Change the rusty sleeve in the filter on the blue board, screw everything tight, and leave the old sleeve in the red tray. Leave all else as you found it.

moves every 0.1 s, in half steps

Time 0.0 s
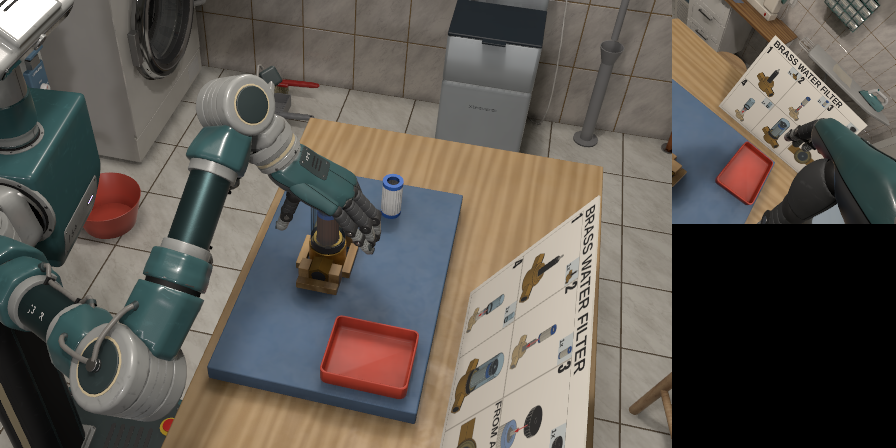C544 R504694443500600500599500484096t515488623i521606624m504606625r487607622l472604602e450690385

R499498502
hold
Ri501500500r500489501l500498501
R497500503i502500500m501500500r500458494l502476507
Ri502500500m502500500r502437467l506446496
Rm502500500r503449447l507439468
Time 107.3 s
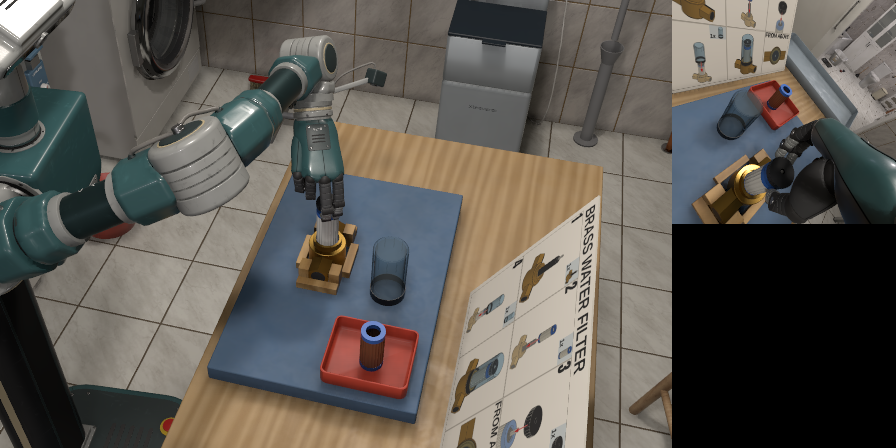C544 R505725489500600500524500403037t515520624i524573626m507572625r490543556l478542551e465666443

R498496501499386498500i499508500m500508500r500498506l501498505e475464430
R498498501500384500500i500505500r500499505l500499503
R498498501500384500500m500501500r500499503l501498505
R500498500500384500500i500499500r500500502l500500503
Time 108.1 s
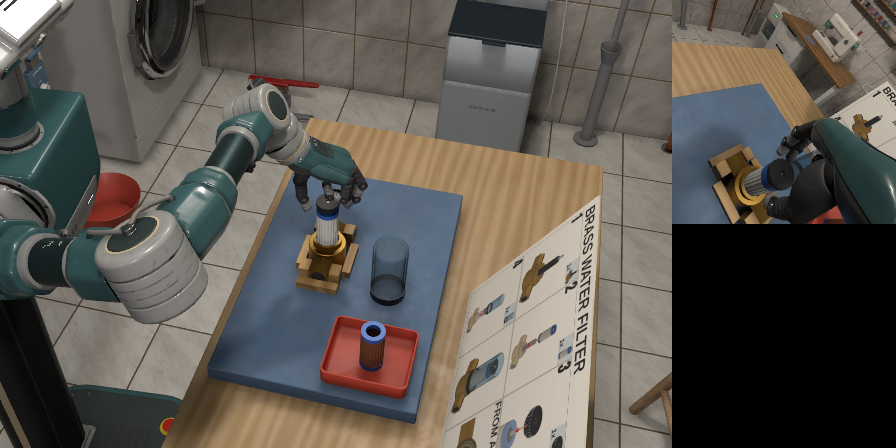C544 R504725489500600499595500532048t515516624i524578626m507578625r490541564l478540559e456669405

R500500500502400499500t500510500i500494500m500490500
R501500502502408499500t500506500i500494500m500495500
R501498502502438499500t500504500i500494500m500495500
R501500502t500503500i500495500m499500500
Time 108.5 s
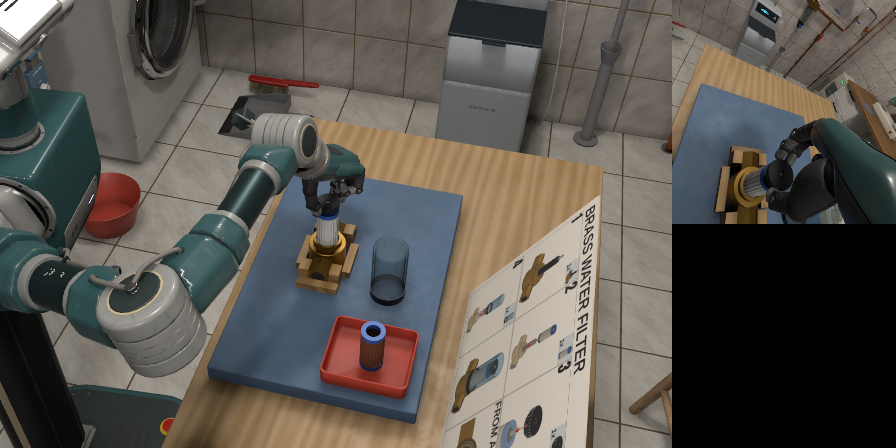C544 R505725489501600500564500577033t515522624i524570626m507571626r490540566l479539560e456680396

Rt501510498i500495499m499494498l500500499
R499500502500500500500t502524493i499490497m499488496r500500497l500500497
Rt503531489i498486495m500485494l501500497
Rt502526491i498488496m500488495r500500497
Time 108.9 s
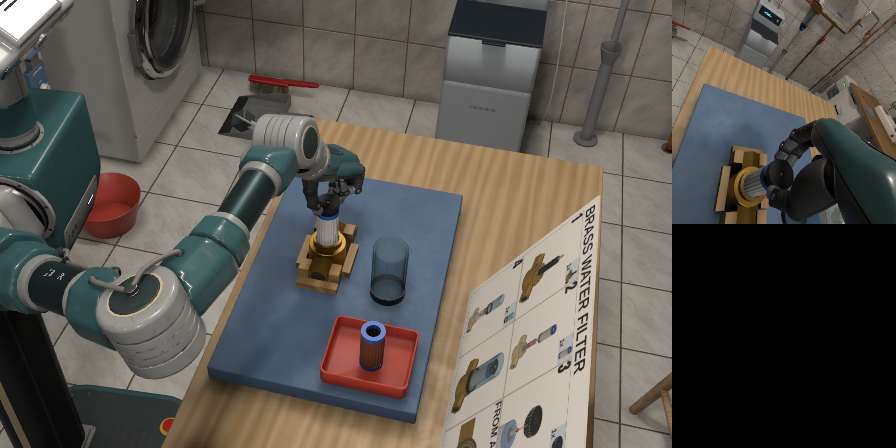C544 R505725489500600500564500577028t516525624i524568625m506569625r490540563l479539557e456681396

R499500502500502500500t501524493m500487496r500500497l501501497
R499500502500530500500t501522494i499489498m500488497e494472508
R499500502499566502500t501520495i499490498m500489497r500500497
R497502503499590502500t501517495i499492498m500491497r500501497l500500498
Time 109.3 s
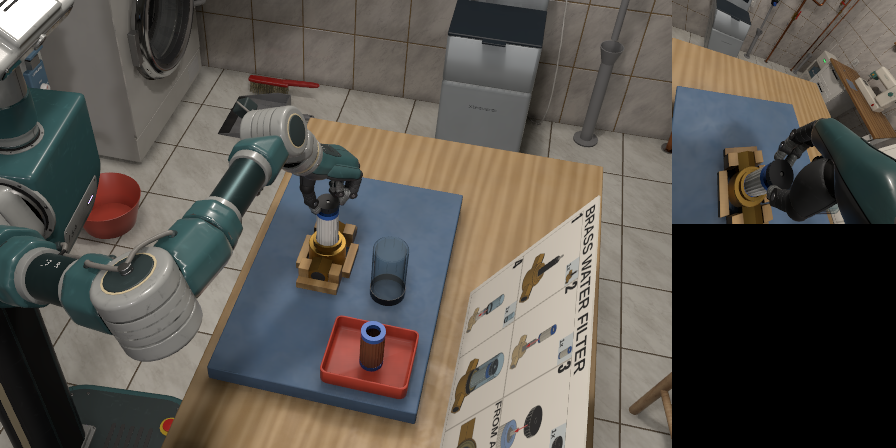C544 R505725489499600500584501554029t515525624i524568625m507569625r490540560l479540554e455676398

R499502502500602500500t501514497i499494499m499492498l500500498
R499502502500608500500t501509498i499496499m500494498r500501497l500501498
R497504503498614501500r500501498l500501498
R497504503498616501500t501509498i499496499m500495498
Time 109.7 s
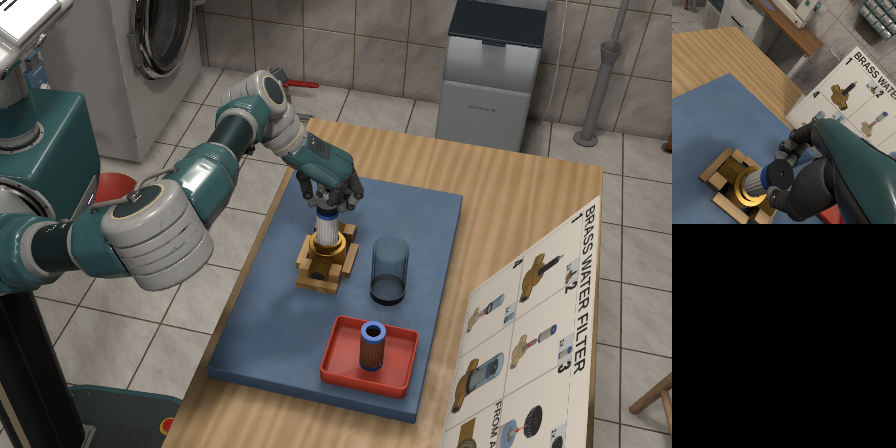C544 R505725489500600500598500479030t515524624i524568625m507570625r490541557l478541552e457664413

R497504503498616501500r500501499l500501499e518470611
R497504503499616502500t501513497i499494499m499493498r500502499
R497504503499618502500t501516496i499493498m500491498
R497504503501618502500t502517496i499492498e531536585
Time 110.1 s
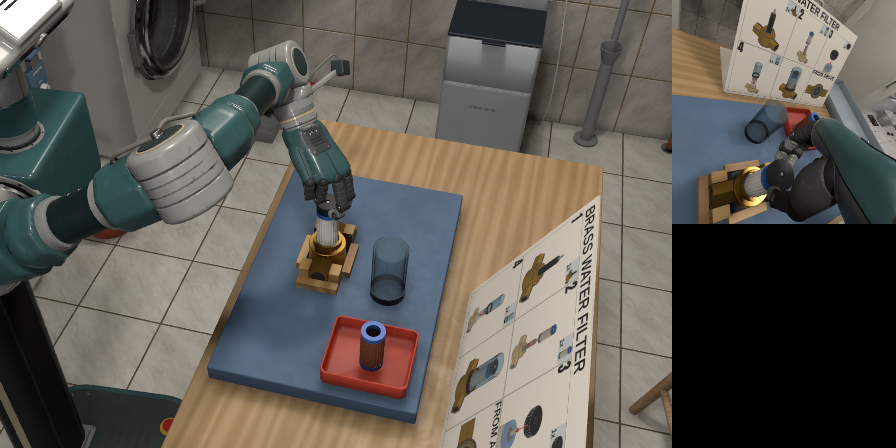C544 R505724489501600500550500413029t515524624i524568625m506569625r490543556l478542551e461661434

R494504502501616502500e533552569
R494506502501602502500t501511498i499495499m499494498e518530561
R495504504499562502500t500502500i500499500m500499500
R495504504501524502500t500499500i500501500m500501500
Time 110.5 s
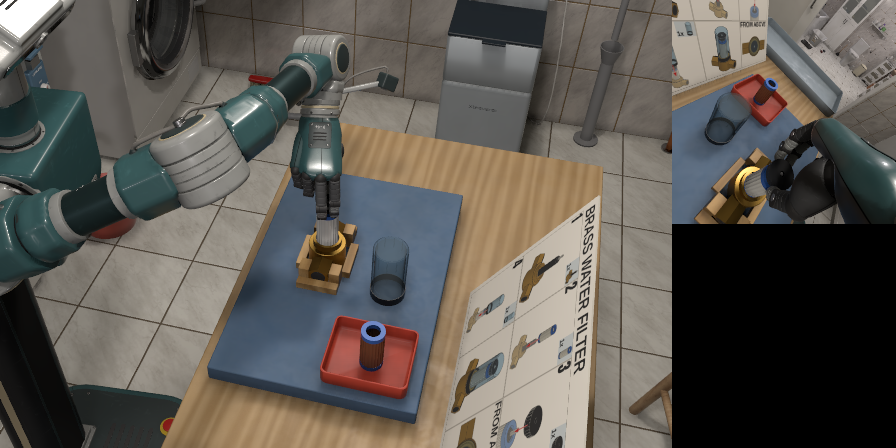C544 R505724489501600499494499400031t515524624i524569625m506570625r490543556l478542551e465666446

R495504504t500498500i500501500m500501500
R497502503501484502500t500498500i500502500m500502500
R497500503501442502500t500498500i500502500m500503500e500500466
R497498503502404499500t500494500i499507500m500507500r500499502l500499501e489482443
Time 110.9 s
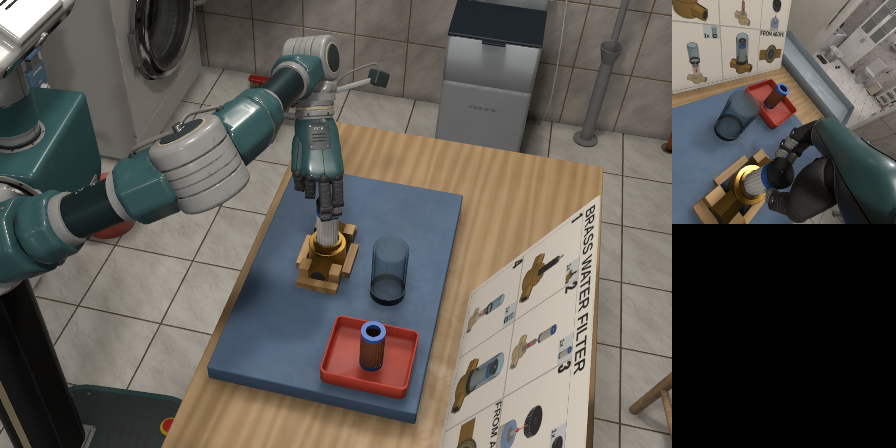C544 R505725489500600500519500402037t515521624i524573626m506573625r490543556l478542551e465666444

R498498501502386499500i499508500m500505500r500500504l501497503e477464430
R498498499500384500500i500506500r500499504l500499504
R498498499500384500500i500501500r500498506l500499503
R498500501500384500500r500498505l500501504
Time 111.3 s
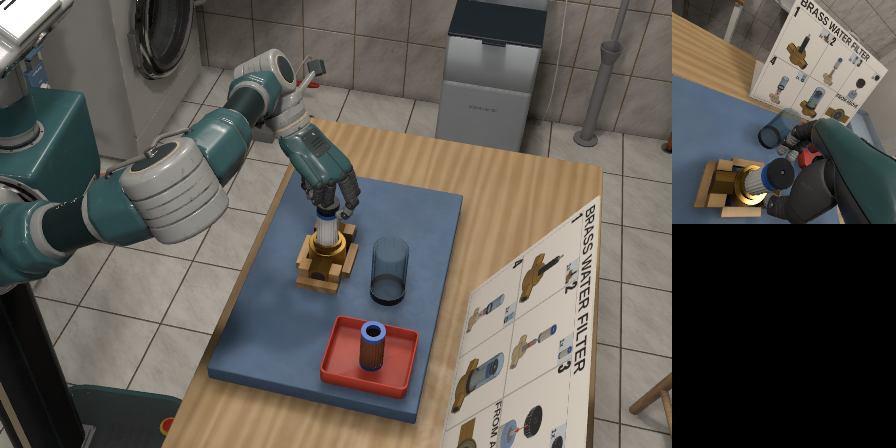C544 R505725489500600500586500449047t515516624i524578626m506577625r490541562l478540555e460661427

R498498501500384500500i500499500r500499504l501499504e479524394
R499498502502386499500l501499504
R498498501502388499500r500500502
R498500501502392499500t500503500i500496500m500496500
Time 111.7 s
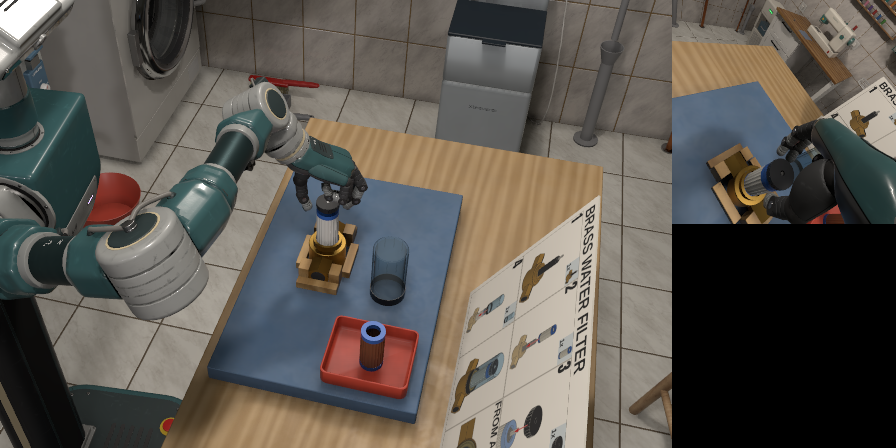C544 R504725489500600499596500528046t515516624i524578626m506577625r490540565l479539559e456668406

R501500502502398499500t500505500i500495500m500495500
R501500502502404499500i500495500m500495500
R501498502502430499500t500504500i500494500m500495500e501542475
R501500502502468501500t500504500i500495500m500495500
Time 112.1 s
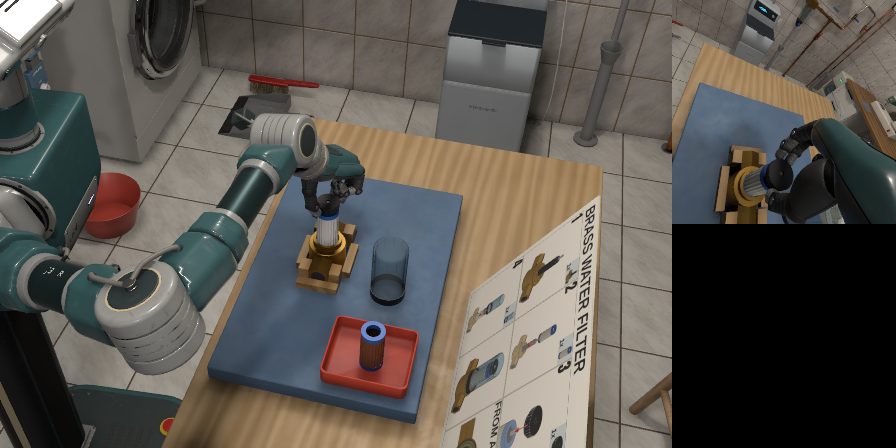C544 R505725489501600499564500577035t515521624i524571626m506571626r490540566l479539560e455680396

Rt500504500i500496500
Rt500504500m500499500
Rt501511498i499494499m500495498r500500499l500500499
R499500502500522500500t502520495i499490497m499490496r500500497l500500497
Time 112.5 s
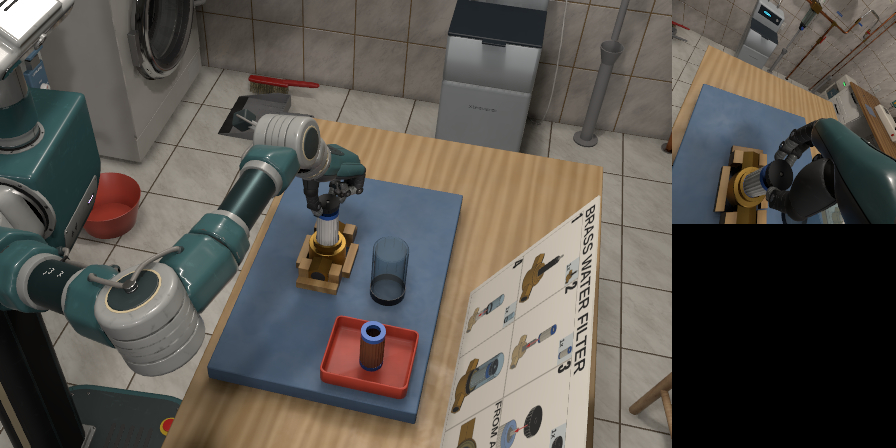C544 R505725489500600500565500576030t515523624i524568626m506569625r490540565l479539559e455680396

R497502503498558501500t502522494i499488497m499488496l501500497
R497502503498586501500t501515496i499492498m500492497r500500497
R497502503500600500500t501510498i499495499m500495499r500500497l501501497
R497502503500608500500i499494498m500494498
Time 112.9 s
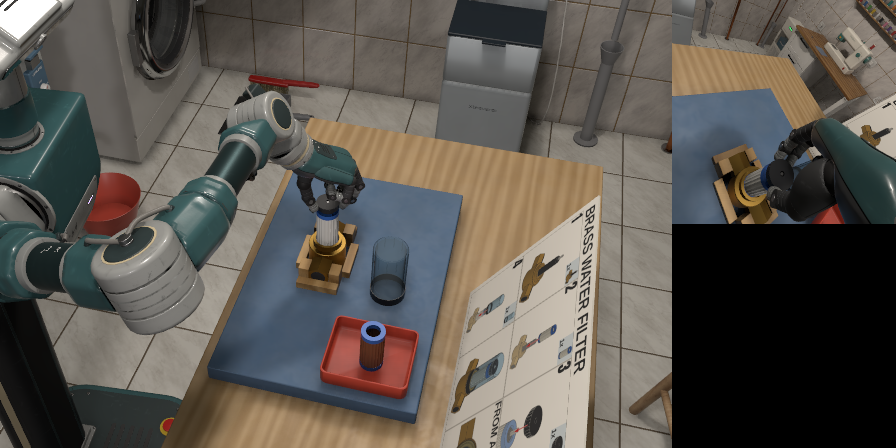C544 R505725489500600500597500524029t514524624i524568625m506569625r490540561l479539555e455670402

R497502503498614501500t502511497r500500497l500500498
R499504502498616501500r500500497l500500498
R497504503498616501500e518468611
R497504503498616501500t503515496i498492498m500492497r499501498l500501498
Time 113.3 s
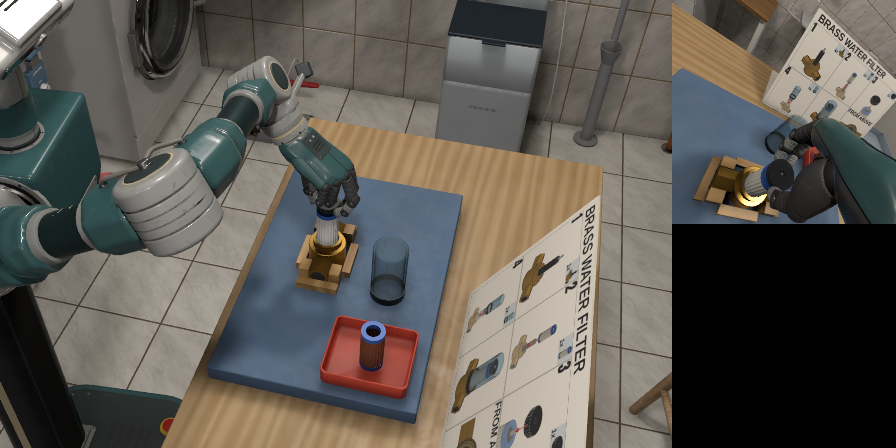C544 R505725489500600501584500445029t514524624i524568625m506569625r491540558l479540553e459661422

R497502503498618501500t503518495i498491498m500491497r499501498
R497502503499618502500t503520495i498490498m500490497l500501499e529528590
R497504503501618502500i499489498r500501499l500501499e536552573
R497504503501610502500t502515497i499492498m500492498e522536567
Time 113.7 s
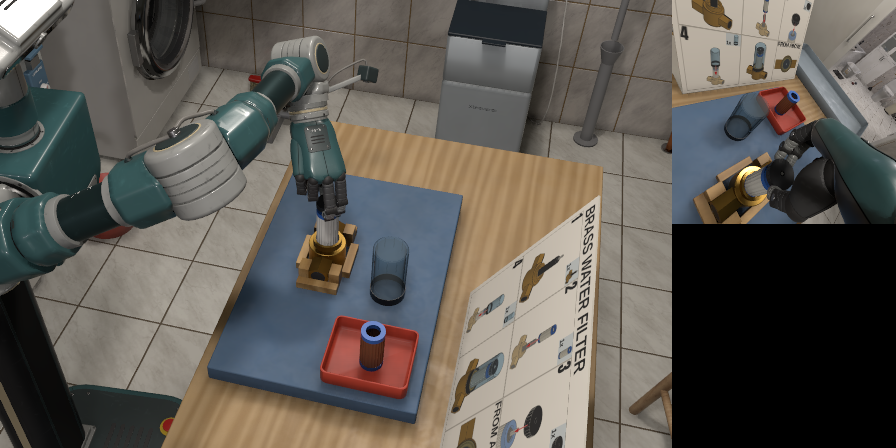C544 R505725489501600500515500401029t515525624i524568625m506569625r490541557l478541551e464665440

R495504504499570502500t501505499i499497499m500497499
R495502504499528502500t500499500i500501500m500501500r500499500l500499501
Rt500499500i500501500m500501500
R497502503501492502500t500498500i500502500m500502500
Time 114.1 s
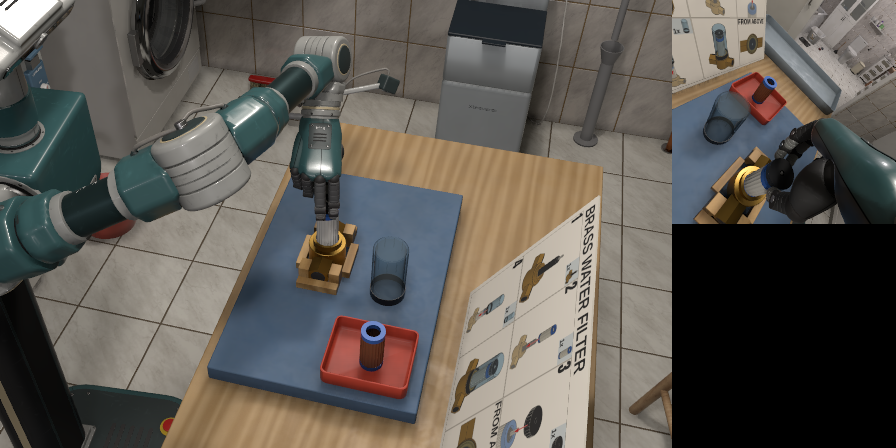C544 R505725489500600499494499400033t515523624i524570625m506570625r490541557l478540552e465667446

R497500503501452502500t500498500i499502500m500502500e500500473
R497498503502410499500t500494500i499506500m500506500r500500501l501500501
R498498501502388499500i500507500m500507500r500500504l501498502e478464433
R498498499500384500500r500499504l501499505
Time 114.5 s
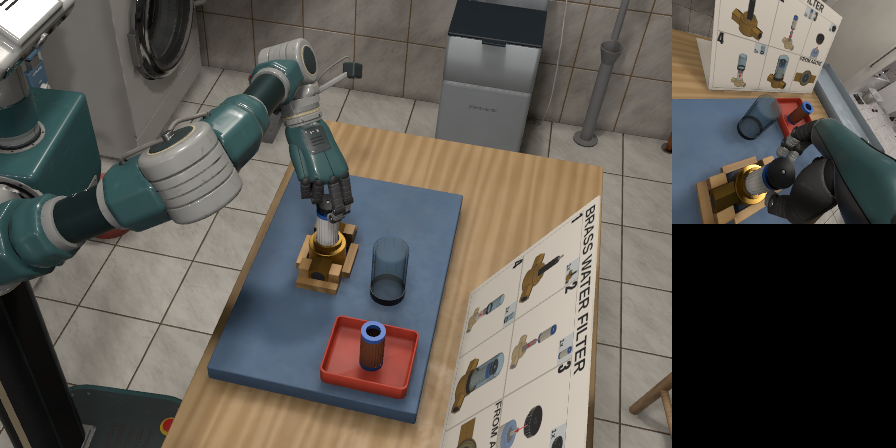C544 R505725489500600500554500416045t515518624i524577625m506577625r490540559l479539554e463663437

R496498499499384498500t500498500i500502500m500502500r500500506
R498498501500384500500l500500503e480504397
R500498500500386500500r500501503l500500502
R498498501500386500500r500500502l500500502
